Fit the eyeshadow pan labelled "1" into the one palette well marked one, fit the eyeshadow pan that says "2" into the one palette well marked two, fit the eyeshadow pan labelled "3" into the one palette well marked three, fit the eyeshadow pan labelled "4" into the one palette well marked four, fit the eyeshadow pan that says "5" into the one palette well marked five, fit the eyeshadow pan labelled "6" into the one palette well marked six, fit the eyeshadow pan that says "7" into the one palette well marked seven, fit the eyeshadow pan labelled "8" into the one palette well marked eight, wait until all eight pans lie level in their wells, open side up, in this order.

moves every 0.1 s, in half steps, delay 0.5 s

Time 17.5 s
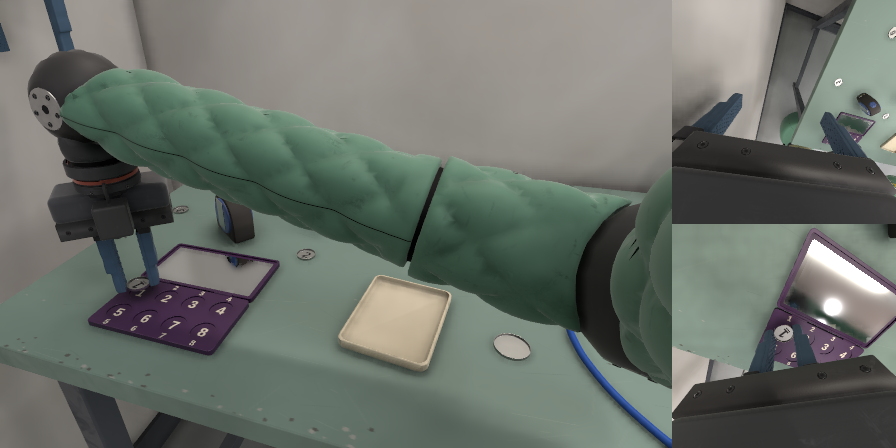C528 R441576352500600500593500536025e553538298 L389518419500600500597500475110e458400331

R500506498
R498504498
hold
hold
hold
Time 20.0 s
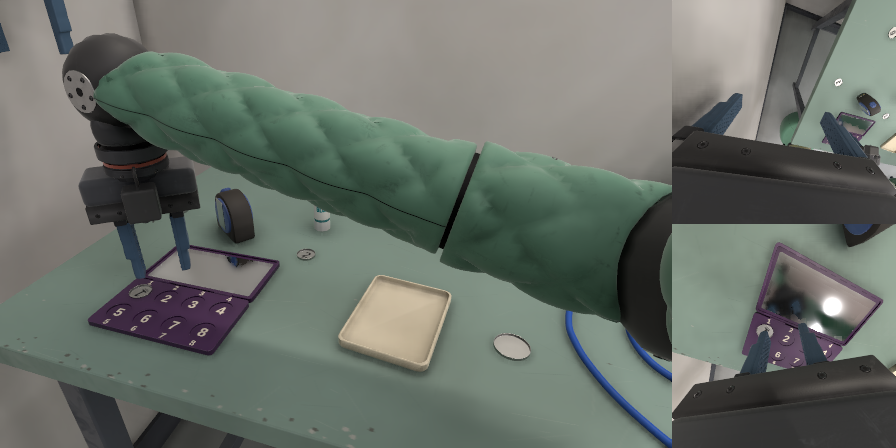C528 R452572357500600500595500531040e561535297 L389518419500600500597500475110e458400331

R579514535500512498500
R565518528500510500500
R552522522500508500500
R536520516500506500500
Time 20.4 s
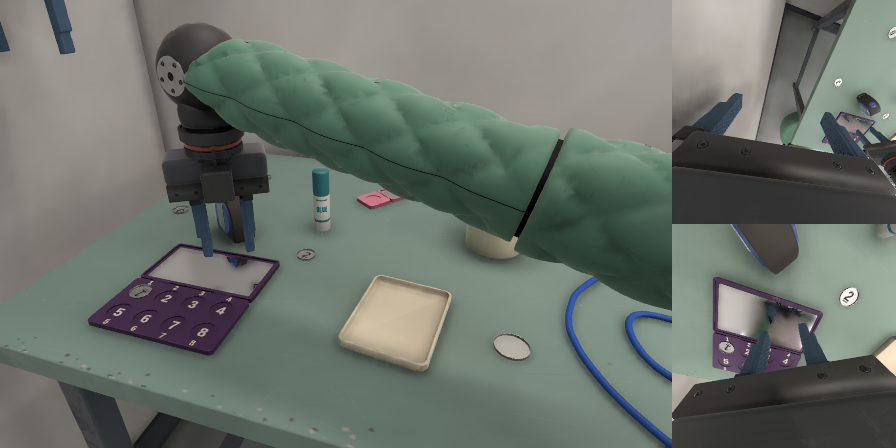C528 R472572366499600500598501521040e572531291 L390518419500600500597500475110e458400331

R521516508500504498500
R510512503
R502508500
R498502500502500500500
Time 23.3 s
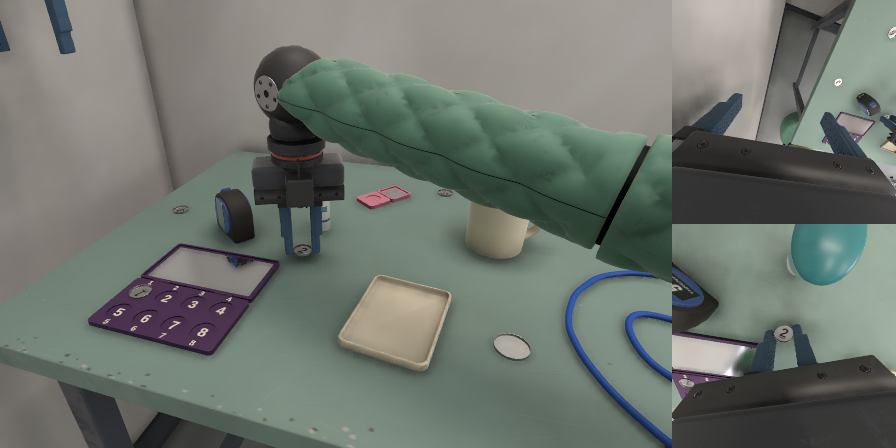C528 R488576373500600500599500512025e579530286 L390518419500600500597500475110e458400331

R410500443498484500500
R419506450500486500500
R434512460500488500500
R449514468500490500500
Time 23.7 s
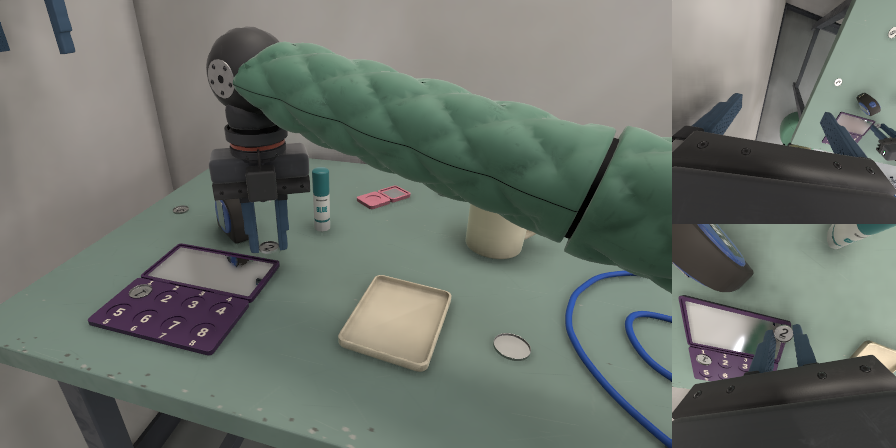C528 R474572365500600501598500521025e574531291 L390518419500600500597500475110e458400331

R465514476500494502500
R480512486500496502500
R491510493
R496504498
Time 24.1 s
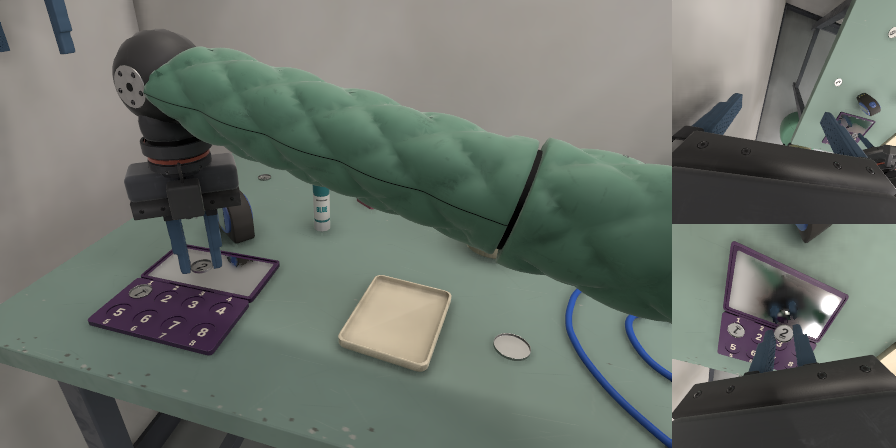C528 R456572354500600500595500532025e564535294 L390518419500600500597500475110e458400331

R498500498
hold
hold
hold
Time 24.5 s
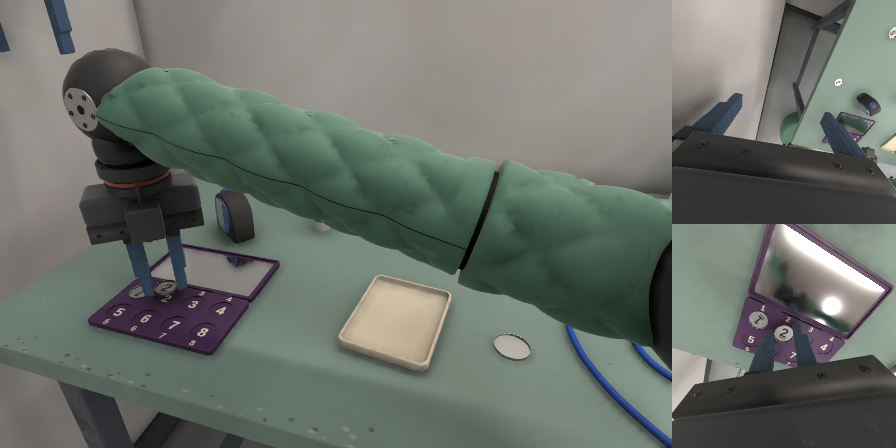C528 R450576350500600500593500536025e561538294 L389518419500600500597500475110e458400331

hold
R500498498
hold
R500498498
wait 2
R498502498
R498506498
R500506498
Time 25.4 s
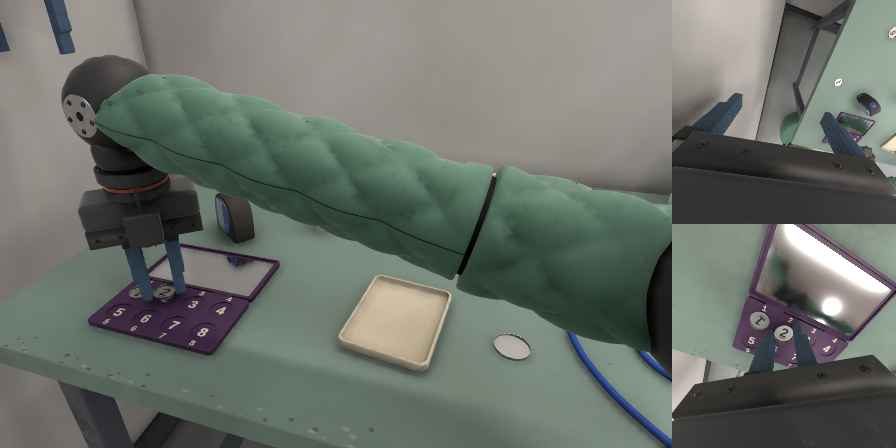C528 R450576350499600500593501536025e561538294 L389518419500600500597500475110e458400331

R500502498
R498500498
hold
hold
hold
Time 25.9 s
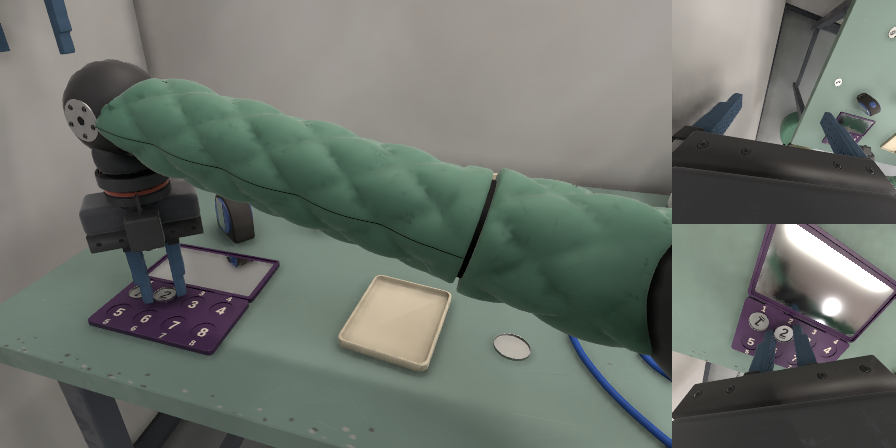C528 R450578350499600500593500536025e561538294 L389518419500600500597500475110e458400331

R500498498500500498506
hold
R498496500500500500500
hold
R498498498
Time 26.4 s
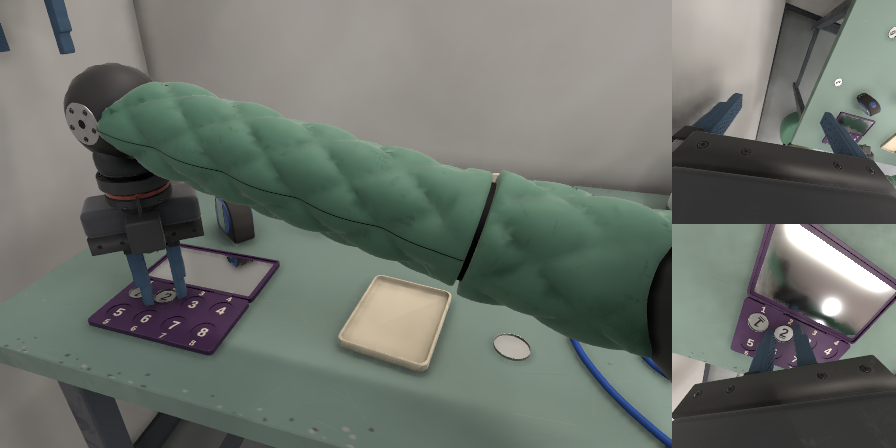C528 R450578350499600500593500536025e561539294 L389518419500600500597500475110e458400331

hold
R500498498
hold
hold
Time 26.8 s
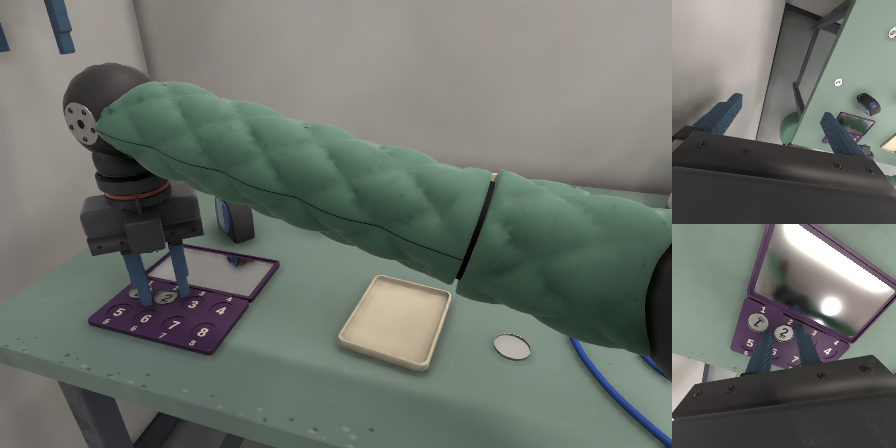C528 R450578350500600500593500536031e561538294 L389518419500600500597500475110e458400331

R498492498500500500509
R498488500
R497482508
R494478517
R490474533
R486476549
R482478566e467474541
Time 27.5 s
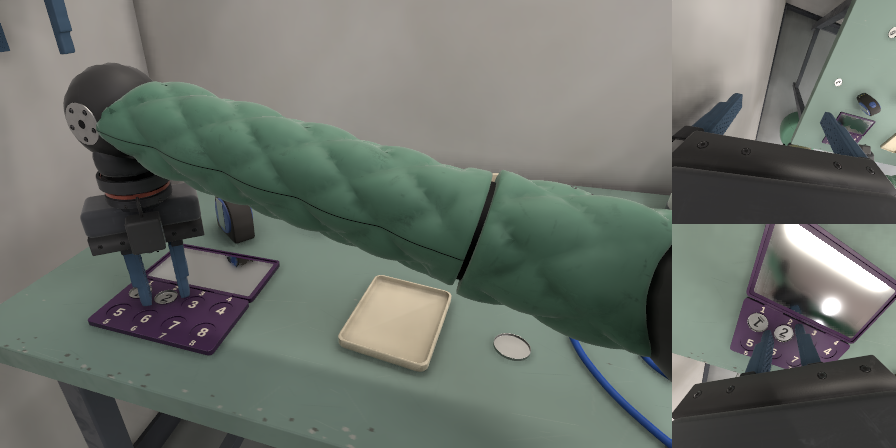C528 R450577350500600500593500536031e561538294 L389518419500600500597500475110e458400331

R479482580
R478488590
R475494592
R475498596
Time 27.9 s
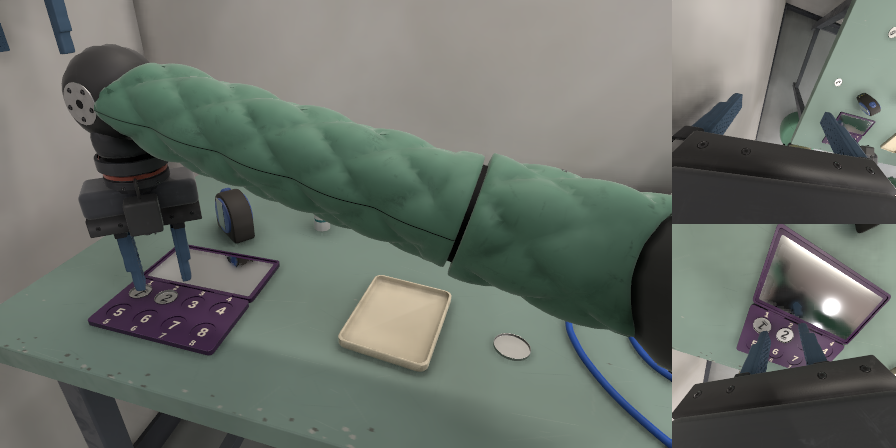C528 R449573355500600500593500536040e558536298 L389518419500600500597500475110e458400331

R475502594
R475506596
R476510588
R479516580e436476535
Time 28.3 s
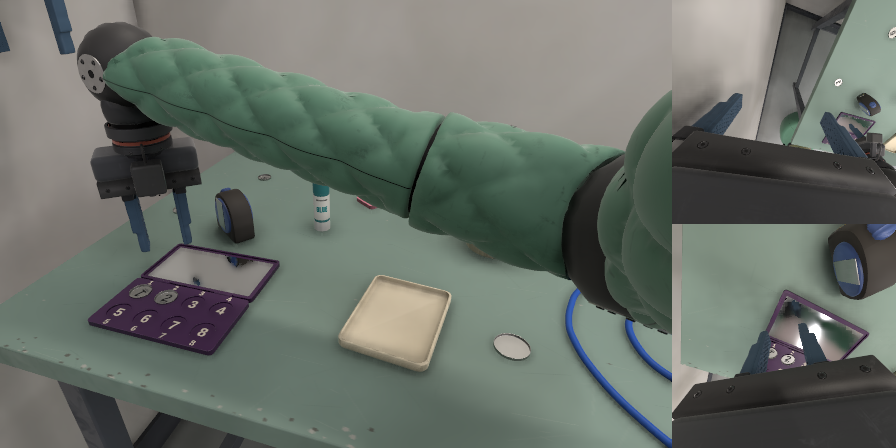C528 R444571373500600499593500536040e548530308 L389518419500600500597500475110e458400331

R484518567
R488520551
R492520535
R496516520
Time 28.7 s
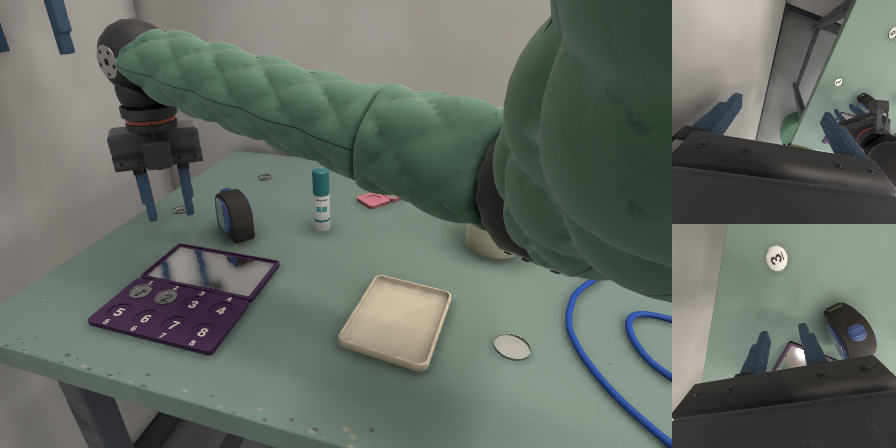C528 R439572394500600499593500536040e535525316 L389518419500600500597500475110e458400330

R499512508
R500506502
R500502498
hold
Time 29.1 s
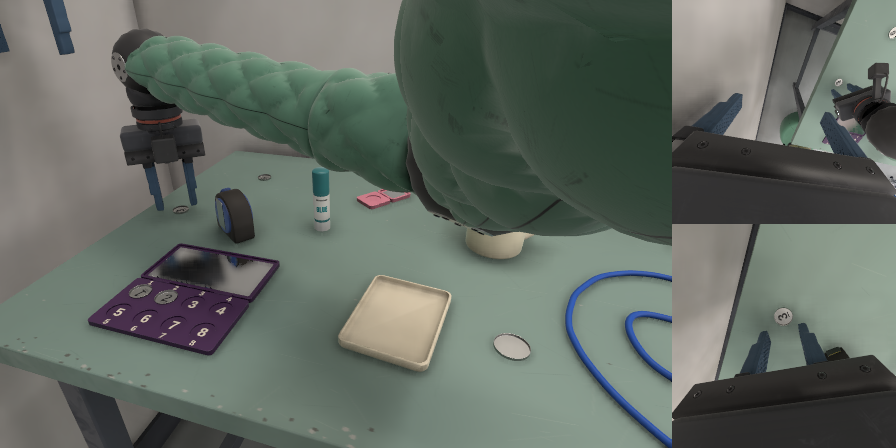C528 R435577407500600499593500536040e526522320 L389518419500600500597500475110e458400330

hold
hold
hold
hold
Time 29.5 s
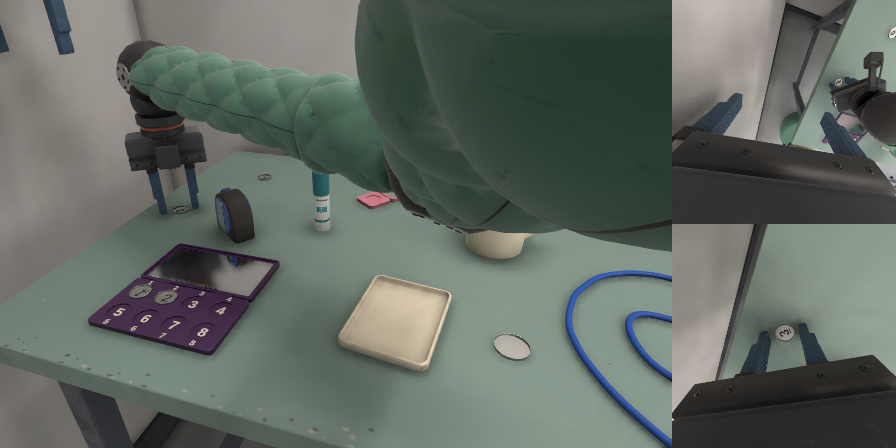C528 R435580410500600500593500536040e524523320 L389518419500600500597500475110e458400330

R502496496
hold
R502496498
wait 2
R500496496500500500482
hold
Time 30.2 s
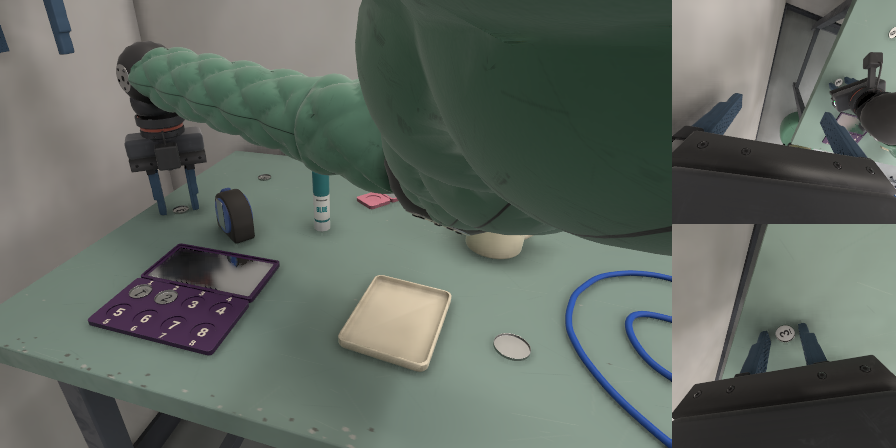C528 R435580409500600500593500536040e525523320 L389518419500600500597500475110e458400330

R502496498
hold
hold
R500492496
R501486494
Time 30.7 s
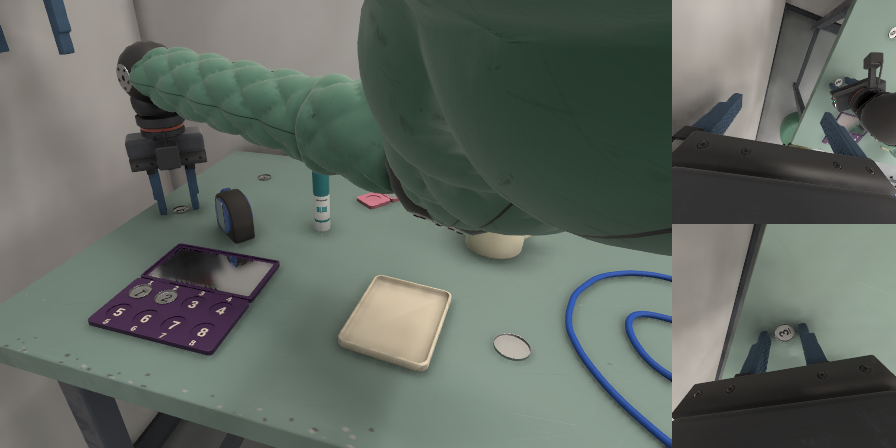C528 R435580409500600500593500536025e525523320 L389518419500600500597500475110e458400330

R505474489
R510464479
R514454461
R520450448
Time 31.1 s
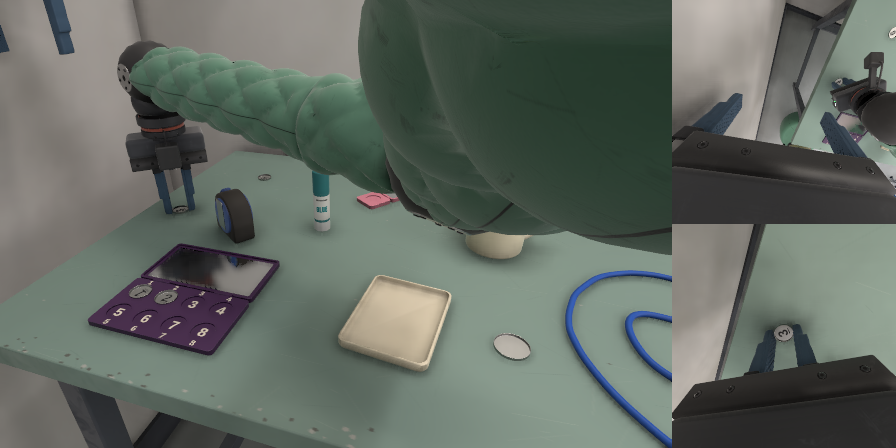C528 R435579409500600500593500536025e525523320 L389518419500600500597500475110e458400330

R526450431e552500484
R531456419
R535466407
R537482402
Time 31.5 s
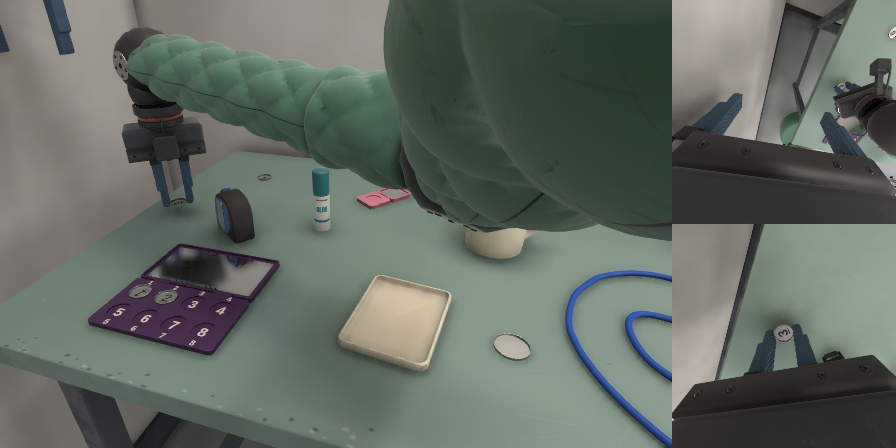C528 R437573405500600500593500536025e530522319 L389518419500600500597500475110e458400330

R538500400
R538512396
R538520398
R538526398e561526445
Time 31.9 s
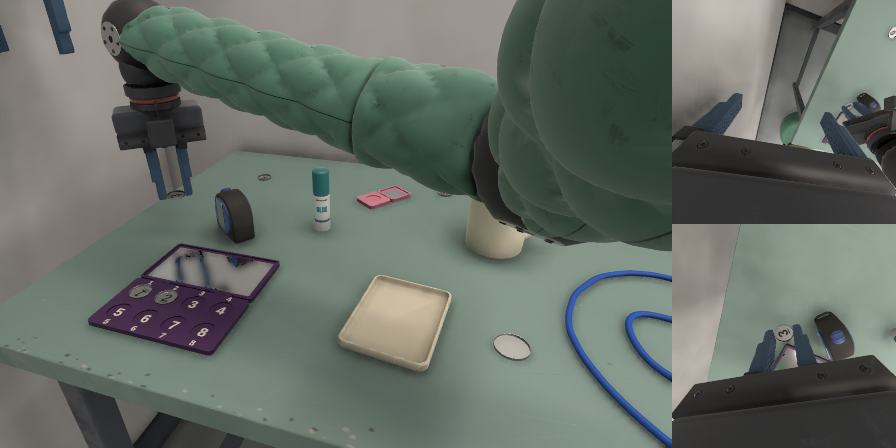C528 R443564389500600501593500536025e543524314 L389518419500600500597500475110e458400330

R533530407
R529530419
R522530434
R515524453
